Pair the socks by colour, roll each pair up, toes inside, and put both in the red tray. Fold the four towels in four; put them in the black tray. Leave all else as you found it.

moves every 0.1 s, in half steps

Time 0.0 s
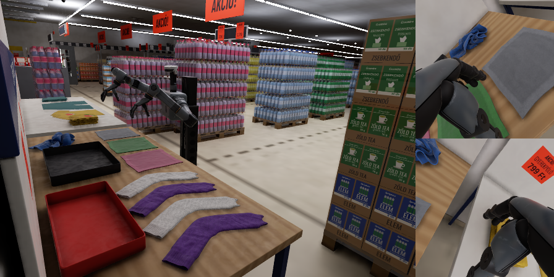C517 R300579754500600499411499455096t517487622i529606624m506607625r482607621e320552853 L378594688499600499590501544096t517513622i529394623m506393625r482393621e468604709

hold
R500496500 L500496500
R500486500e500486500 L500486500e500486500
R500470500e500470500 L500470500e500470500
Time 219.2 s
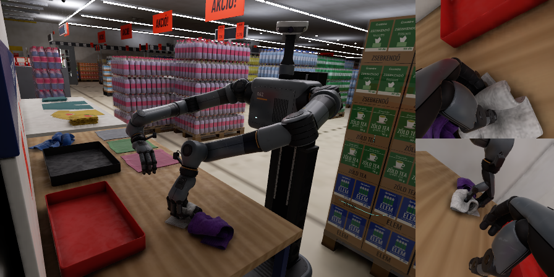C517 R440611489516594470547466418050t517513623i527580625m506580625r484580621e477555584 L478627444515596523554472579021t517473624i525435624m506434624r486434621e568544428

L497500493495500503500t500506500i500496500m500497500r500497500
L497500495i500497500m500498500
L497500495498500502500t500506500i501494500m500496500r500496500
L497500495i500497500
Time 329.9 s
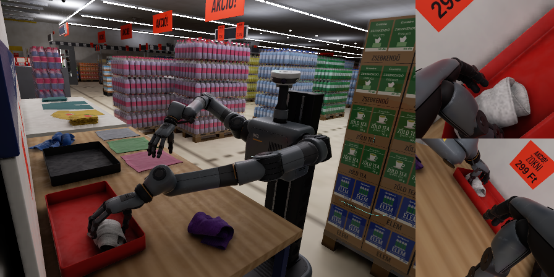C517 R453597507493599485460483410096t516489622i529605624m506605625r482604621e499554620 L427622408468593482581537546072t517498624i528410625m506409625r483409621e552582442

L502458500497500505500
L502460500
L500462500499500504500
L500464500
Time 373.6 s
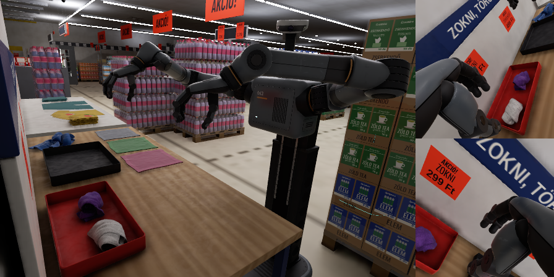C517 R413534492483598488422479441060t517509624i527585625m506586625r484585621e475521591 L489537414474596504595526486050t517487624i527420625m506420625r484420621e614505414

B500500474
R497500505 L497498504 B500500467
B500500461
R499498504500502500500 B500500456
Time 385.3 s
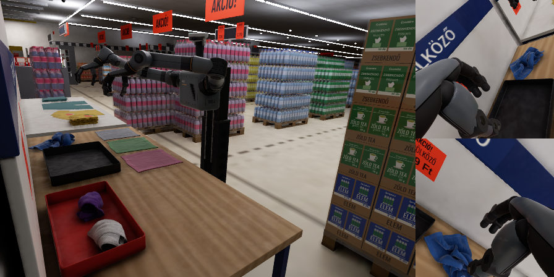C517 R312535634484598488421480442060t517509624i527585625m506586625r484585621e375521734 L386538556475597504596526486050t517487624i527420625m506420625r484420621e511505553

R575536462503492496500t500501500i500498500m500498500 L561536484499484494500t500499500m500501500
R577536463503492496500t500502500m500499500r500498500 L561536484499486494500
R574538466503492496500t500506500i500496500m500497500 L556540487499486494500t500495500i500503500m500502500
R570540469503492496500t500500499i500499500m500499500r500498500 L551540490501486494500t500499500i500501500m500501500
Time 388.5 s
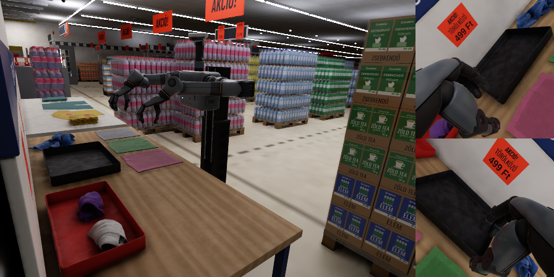C517 R372570611494600493433491426045t517516624i526578625m506578625r485578621e372535722 L427572553489599498597511522046t517484624i526422625m506422625r485422621e547528560

R570548486502496498500 L532546521501492494500
R568546486502496498500 L530546521501492494500
R566548487503496496500 L530546521501492496500
R568550489503496496500 L532548523501492496500
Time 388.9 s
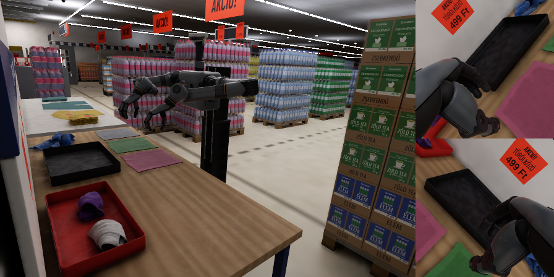C517 R387580608496600495435494424045t517516624i526577625m506578625r485578621e372542715 L434582557493600498596507529046t517484624i526422625m506422625r485422621e552526563

R569550492502496498500 L532548523501494496500
R567550493502496498500 L532546521501494496500e516502511
R565550493503496496500 L531546519501492496500e503444507
R558548494 L529544520501494496500e477398503
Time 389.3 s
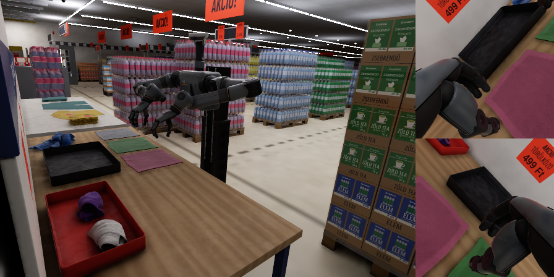C517 R402591607498600497437496422045t517516624i526577625m506578625r485578621e374550708 L441593562496600498594505534046t517484624i526422625m506422625r485422621e554524566

R556546497502498498500e510526469 L527542520501496496500e467402503
R558548498502496498500e512526470 L528546522503496496500e461422502
R564552497502496498500e517534469 L532550523503494496500e464450499
R567556500502498498500e521538468 L534552525503496496500e470476496
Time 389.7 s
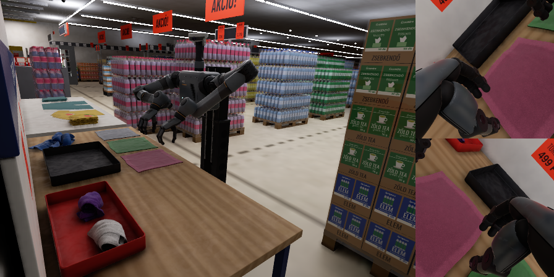C517 R415602606499600499439498421045t517516624i526577625m506578625r485578621e377557701 L448603566499600499593502537046t517484624i526422625m506422625r485422621e547507566

R563554501502498498500 L532548525502496498500e471488494
R540534502 L520530514e478492496
R514512501 L505512505e493498496
R500500502500500498500 L500502502500500498500e496502499
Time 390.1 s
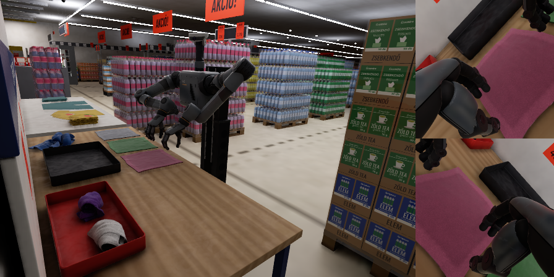C517 R424610606499600500440499420045t517516624i526577625m506578625r485578621e380562696 L452610570499600500592501539046t517484624i526422625m506422625r485422621e543505565

hold
R500500500
L500498498
Le510506500
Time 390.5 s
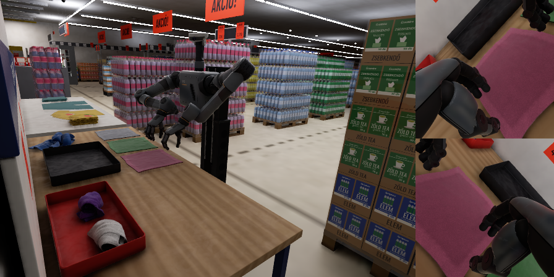C517 R424610606500600500440500420045t517516624i526577625m506578625r485578621e380562697 L452610570500600500592500539046t517484624i526422625m506422625r485422621e543505565

L500500500e512516500
Le514516501
hold
Le510510500
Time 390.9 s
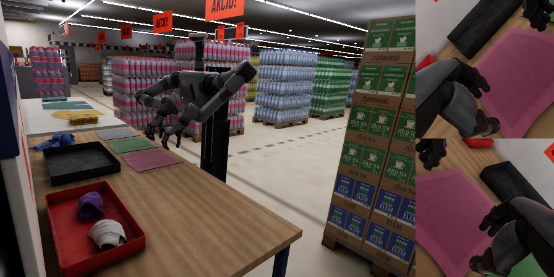C517 R424610606500600500440500420045t517516624i526577625m506578625r485578621e380562697 L452610570500600500592500539046t517484624i526422625m506422625r485422621e545508565

hold
hold
hold
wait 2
L500500498
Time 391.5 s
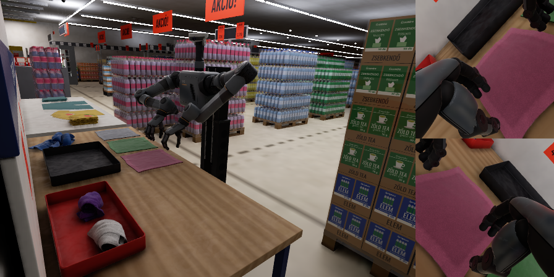C517 R424610606500600500440500420045t517516624i526577625m506578625r485578621e380562697 L452610570500600500592500539046t517484624i526422625m506422625r485422621e546509565

L503500495498498500500
L506502489
L511502484498498500500
L514502480496496499500
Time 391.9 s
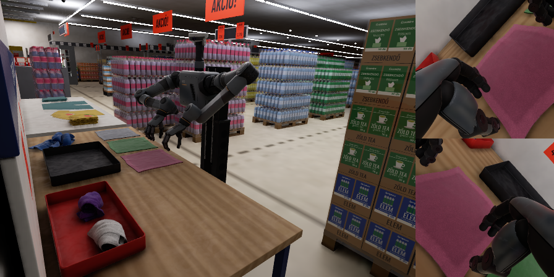C517 R424610606500600500440500420045t517516624i526577625m506578625r485578621e380562697 L454610567501600498591500541046t517484624i526422625m506422625r485422621e548510566

L515504479494494501500
L515508477496494501500
L515510479498494500500e516512501
L511510484498494500500e516520501
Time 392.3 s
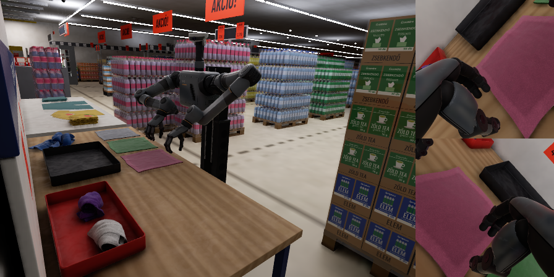C517 R424610606500600500440500420045t517516624i526577625m506578625r485578621e380562697 L457612562501600495589502545046t517484624i526422625m506422625r485422621e552512567

L507512487e516526501
L505516495500498500500
L502518500e509530498
L496518507502500500500e505530495
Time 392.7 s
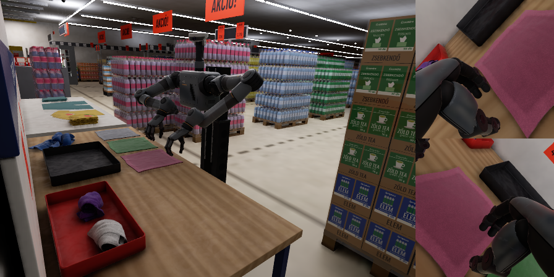C517 R424610606500600500440500420045t517516624i526577625m506578625r485578621e380562697 L458615561500600495589502546046t517484624i526422625m506422625r485422621e555518567

L491520514504502501500e502530492
L488520518504504501500e500530492
L485520521504504501500e494530491
L485518523502506500500e494528491
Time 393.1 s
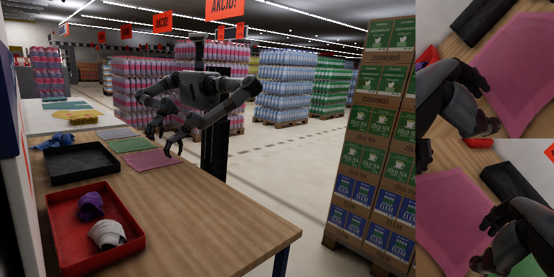C517 R424610606500600500440500420045t517516624i526577625m506578625r485578621e380562697 L455620565500600498590501544046t517484624i526422625m506422625r485422621e554525565

L485514521502506500500e489524492
L488510520502506498500e488516491
L490508516502506498500e491510492
L493506513502504500500e491508496
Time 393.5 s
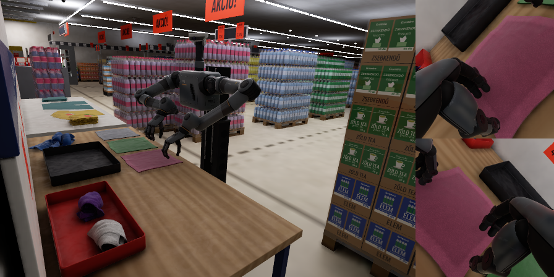C517 R424610606500600500440500420045t517516624i526577625m506578625r485578621e380562697 L452622569500600500592500540046t517484624i526422625m506422625r485422621e552529563

L496504507
hold
L500500502
hold
hold
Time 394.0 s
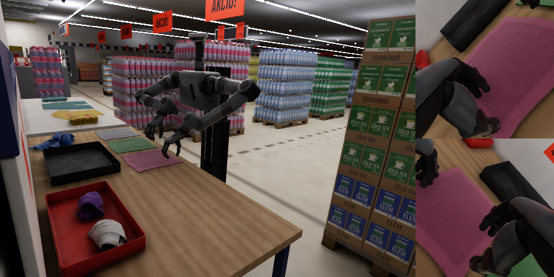C517 R424610606500600500440500420045t517516624i526577625m506578625r485578621e380562697 L452623570500600500592500539046t517484624i526422625m506422625r485422621e551530563

R505520503 L504502503
R509540506 L507506506
R511546508 L509508506
R509544508 L509508506
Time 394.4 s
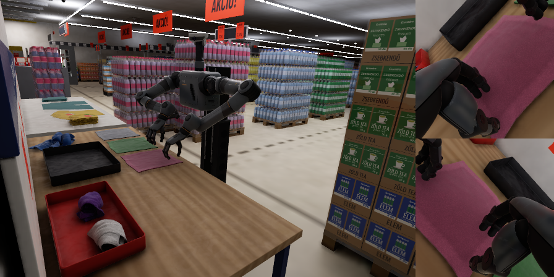C517 R425618607500600500440500420045t517516624i526577625m506578625r485578621e382565697 L453624571500600500592500539046t517484624i526422625m506422625r485422621e552530563

R509540506 L507510506
R507536506 L505510505
R505530503e504506501 L503510505
R504526503 L504510503
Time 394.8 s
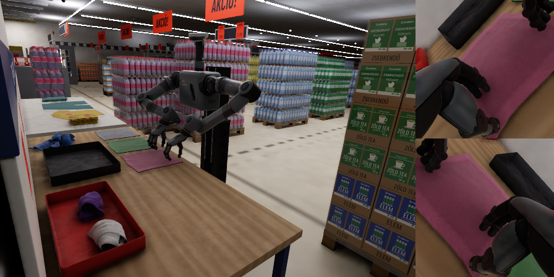C517 R427625608500600500440500420045t517516624i526577625m506578625r485578621e383568698 L454626572500600500592500540046t517484624i526422625m506422625r485422621e552532564

R502520500 L502512500
R500520502 L500512500
R500518500 L500512502
R500514500 L500514500
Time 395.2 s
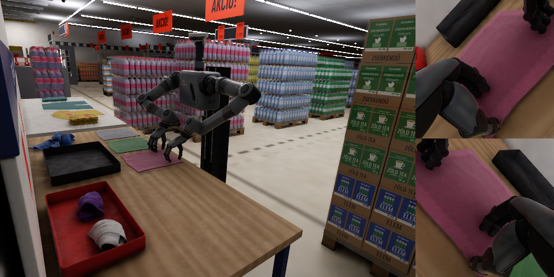C517 R427630608500600500440500420045t517516624i526577625m506578625r485578621e384570698 L455629572500600500592500540046t517484624i526422625m506422625r485422621e553534564

R500510500 L500514500
R500508500 L500514500
hold
L502506500
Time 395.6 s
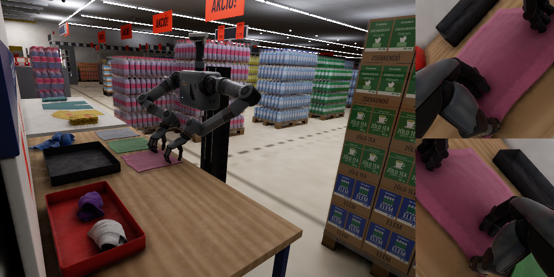C517 R427630608500600500440500420045t517516624i526577625m506578625r485578621e385570699 L454630572499600499592501539045t517484624i526423625m506423624r485422621e553537564

hold
hold
Rt500502500i500499500m500499500r500495500 Lt500498500i500501500r500505500
Rt500508499i500495500m500498500r501494500 Lt500491499i500505500m500502500r501506500
Rt501514498i499492499m500496499 Lt501485498i499508499m500504499
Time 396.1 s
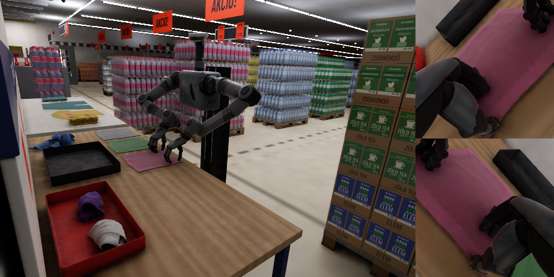C517 R427630608500600500440500420040t517520623i526575625m506577624r485574621e385570699 L454630572499600499592501539040t517481623i526424625m506423624r485427621e553537564

Rt501516497i499491498m500495499r500496500 Lt501484497i499509498m500505499r500503500
Rt501513497i499491498m500494499r500496500 Lt501487497i499509498m500506499r500503500
Rt500508499m500495500r500496500 Li499507499m500505500r500504500
Rt500505499i500494500m500495500r500496500 Lt500495499i500506500m500505500r500504500
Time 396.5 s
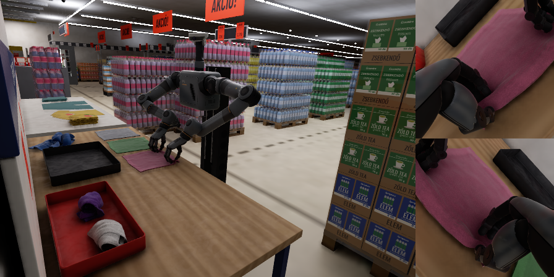C517 R427631608500600500440500420018t518534621i525566623m506571624r485569621e385570699 L454631572499600500592501539018t518466620i525432623m506429623r485431621e553537564

Rt500503500m500496500r500496500 L502504498500500498500t500497500i500505500m500504500r500504500
Rt500504500i500495500m500495500r500496500 Lt500496500i500506499m500504500r500504500
Rt500503500r500496500 L504504499m500503500r500504500
Rt500503500i500496500m500496500r500496500 Lt500496499i500505499m500503500r500504500
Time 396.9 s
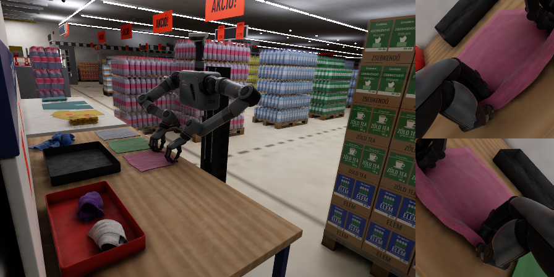C517 R427631608500600500440500420010t518538621i525562623m506567624r486564621e385570699 L454631572500600500592501539011t518462620i525436623m506434623r486436621e553537564

Ri500497500m500496500r500496500 Lt500496499i500505499m500503500
Rt500503499i500496499r500496500 Lm500503500r500502500
Rt500504499i500495499m500496499 L502502498i500504499m500503500r500502500
Rt500505499m500496499r500497500 Lt500497500i500504500
Rt500506499i500495499 Lm500502500r500502500
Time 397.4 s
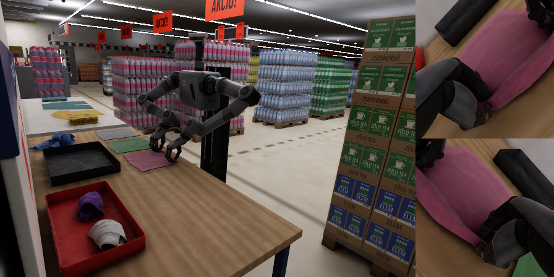C517 R427631608500600500440500420005t518539621i525560623m506563623r486559621e385570699 L454631572500600500592500539005t518460620i525440623m506437623r486439621e553537564

Rm500496499r500498500 Lt500497499i500504499m500502500
Rt501507498i500494499r500498500 Lt500496499i500505499m500503500r500503500
Rm500496500
Ri499493498r500498500
Rt501508498r500498500 Lt501495499i500505499m500503500r500502500
Rt501508497m500496499
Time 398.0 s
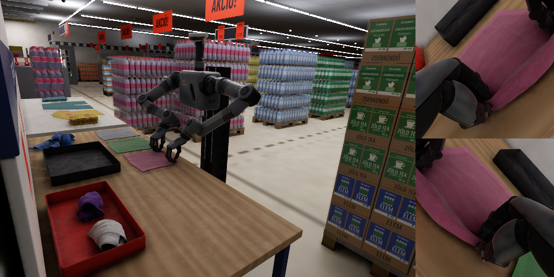C517 R427630608500600500440500420003t518540622i525559624m506560624r487556621e385570699 L454630572500600500592500539002t518459621i525441624m506440623r487443621e553537564

Ri499493498r500498500 Li500506499
Rt501509497 Lt500494498m500503499r500501500
Lt500493498i499507498r500502500
R500502502m500496499
Ri499492498r500499500 Lm500503500
hold
Rt501509497i499492497m500496498r500499500 Lt501492497i499507498m500504499
Rt501510497i499492497m500495498r500499500 Lr500501500
Li499508498
R498500500r500499500 L502502498m500504499
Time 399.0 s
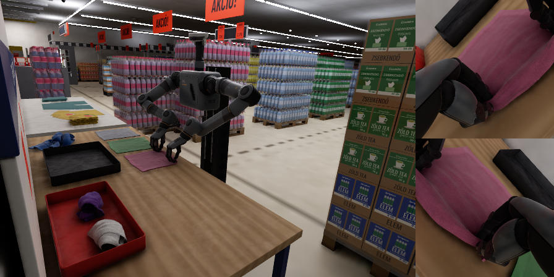C517 R427630608500600500440500420002t518540622i525558624m506559624r487554621e385570699 L454630572500600500592500539001t518459621i525442624m506441624r487446621e553537564

R496492497502500498500 L501492496503500496500
R495482497503500496500 L497482493503500495500
R493474494505500495500t501510496i499491497r500499500 L491476492503500495500t501491497m500504499r500501500
R491472494506500493500 L491474494506500493500
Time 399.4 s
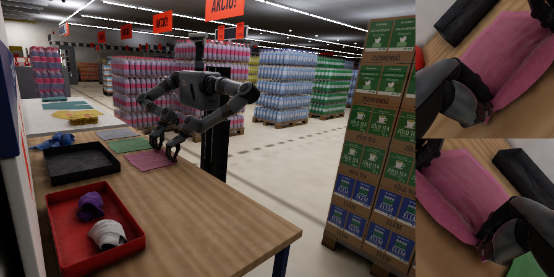C517 R426626607503600503440504420000t518541622i524558624m506556623r487553621e384569698 L454627571503600503592496539000t518459622i524442624m506442624r487446621e551533563

R489474492506500491500e489480494 L491474492506500491500i499508497
R488476491508500491500 L489474492508500491500
R488474491508500489500 L486474489508500489500t501490496
R486472489509500488500 L484474487509500488500
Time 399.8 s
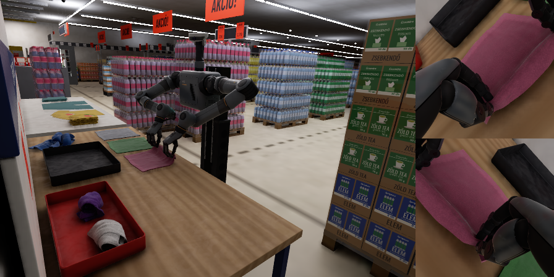C517 R424621606511599509441513421000t518541622i524557624m506556623r487553621e381565697 L451621569511599509591487538000t518459622i524443624m506442624r487447621e548529561

R480474486511500488500 L481472484509500486500
R477474483511500486500 L479472483511500486500
R475474481511500484500 L477476483513500486500
R475478481511500484500 L475478483513500484500
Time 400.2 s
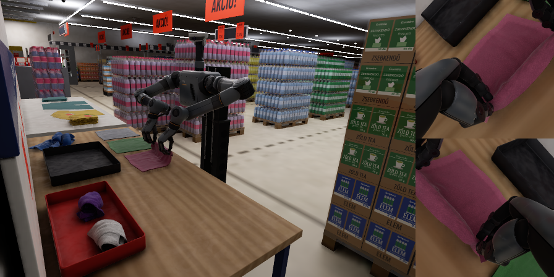C517 R419615602522596517443527422000t517541622i524557624m506556623r487553621e380561695 L447615566522596517589474536000t518459622i524443624m506442624r487447621e543528558

R477484481511500486500 L475484481511500484500
R477490481511500486500 L475490483511500486500
R477494481511500486500 L477496483511498486500
R477498483511500488500 L477500483509498486500
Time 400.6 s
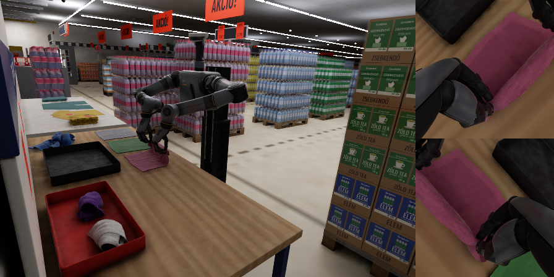C517 R414613599532591525446540425000t517541622i524557624m506555623r487553621e380558692 L442613562532591525585461534000t518459622i524443624m506443624r487447621e536533555

R477502483509500488500e500488482 L477502481509500488500
R477502483509500488500 L477502483508500489500
R477502483508500489500 L477504483508500489500e461514490
R477506483508500489500 L479504483509500488500
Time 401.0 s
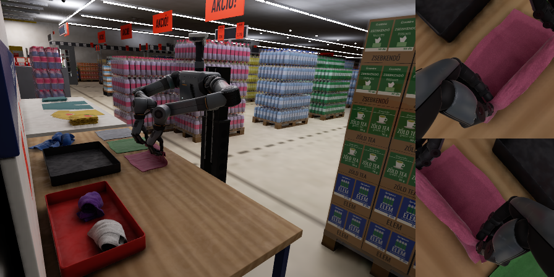C517 R410613595540586532451549428000t517541622i524557624m506555623r487553621e380556688 L437614558540586531581451531000t518460622i524443624m506443624r487447621e528537553

R477506481508500489500 L477506483509500488500
R477508481508500489500 L477508483508500489500
R477512483508502489500 L477512481508500489500
R479512483506502491500 L479512483506500491500
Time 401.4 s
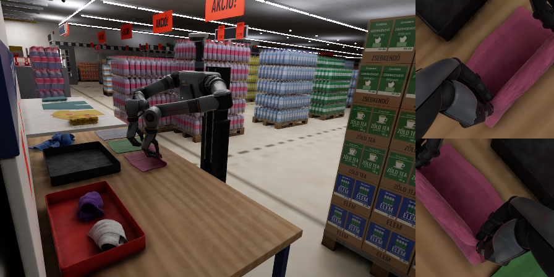C517 R405615591547580537455558432000t517541622i524557624m506555623r487553621e382556682 L433616555547580537577442527000t518460622i524443624m506443624r487447621e518542552

R486508489503500495500 L486508491503500495500
hold
hold
hold
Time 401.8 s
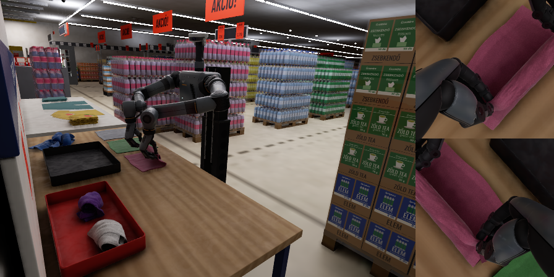C517 R404616590548579538456559433000t517541622i524557624m506555623r487553621e383556680 L432616554549579538576440527000t518460622i524443624m506443624r487447621e515543551

hold
R489508492503500495500 L489508492503500496500
R479514483508500491500 L479516483508500491500
R473516480508500491500 L475518481508500489500
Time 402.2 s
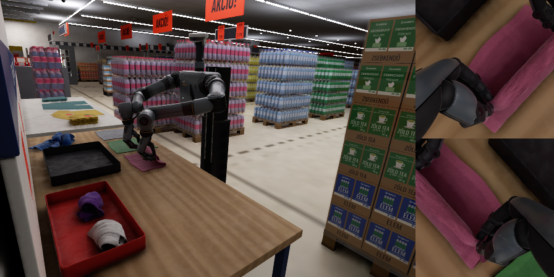C517 R401618588552575541458563435000t517541622i524557624m506555623r487553621e385556677 L429618552552575541573437524000t518460622i524443624m506443624r487447621e511545552

R477518483506500491500 L479518483506500491500
R480518486506500493500 L482516486506500493500
R484514487505500495500 L486516489505500495500
R486514489503500495500 L486516489503500495500
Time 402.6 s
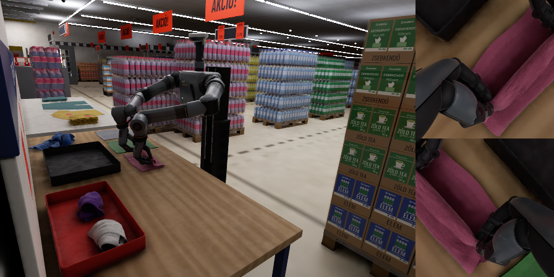C517 R397621585556571544462568438000t517541622i524557624m506555623r487553621e389556670 L425622549556571544570432522000t518460622i524443624m506443624r487447621e502549553

R486518489503500495500 L488516489503500495500
R486518491503500496500 L488516491503500496500
R489516492502500498500 L489518492501500496500
R493516494502500498500 L493516494501502496500
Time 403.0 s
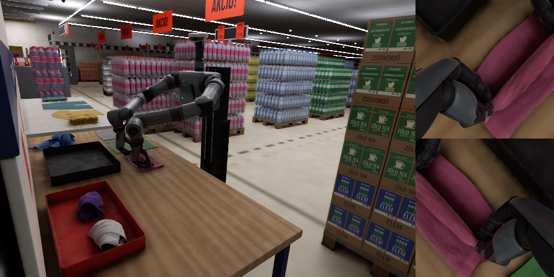C517 R395625583558568545464571439000t517541622i524557624m506555623r487553621e394556664 L423625547558568545567429520000t518460622i524443624m506443624r487447621e495552555

R495516497 L495514497
R496510497500500498500 L496510497500500500500
hold
hold
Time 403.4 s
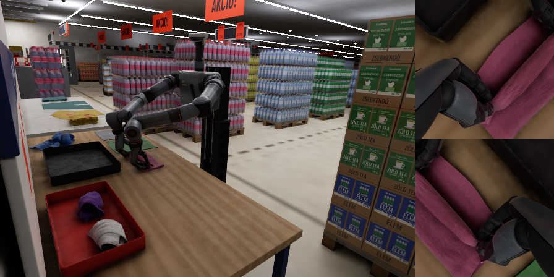C517 R394627582559567546465572440000t517541622i524557624m506555623r487553621e398556661 L422627547559567545567428520000t518460622i524443624m506443624r487447621e493553556

hold
R496500499 L498500498
R493500496 L495500495
R491500492 L493500494
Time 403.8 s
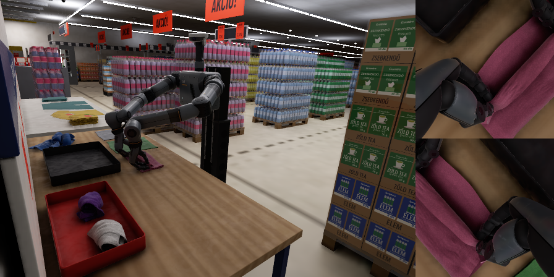C517 R393627582559567546465572440000t517541622i524557624m506555623r487553621e398555660 L421627546558567545567428520000t518460622i524443624m506443624r487447621e492553556

R491502492t501509497i499493498m500499500 L495502497t501490497
R496500497t501507497i500494498 L498500500t500492497i500506498m500502499
R500496500t501506498i500495498m500500501 L500498500t500493498i500505498
R500496502t500503499i500497499m500501501r500502500 L500496500t500496499i500503499m500501500r500499500
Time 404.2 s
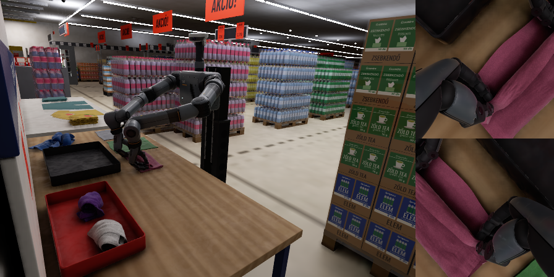C517 R392627581559567546465572440000t517540622i524557624m506555623r487553621e400554658 L421627546558567545567428520000t518460622i524443624m506443624r487447621e491553556

R500496500t500497501i500501500m500504501r500505500 L500496500t500503501i500499500m500498500r500495500
R502496500t500491502i500505501m500507501r499508500 L502496500t499509501i500495500m500495500r499492499
R502494500t500493502i500504501m500504501 L502494502t499508501i500497500m500496500r499493500
R502496502t500490501i501507500m500506500r499508500 L502494502t499510501i501493501m500493501r499492500
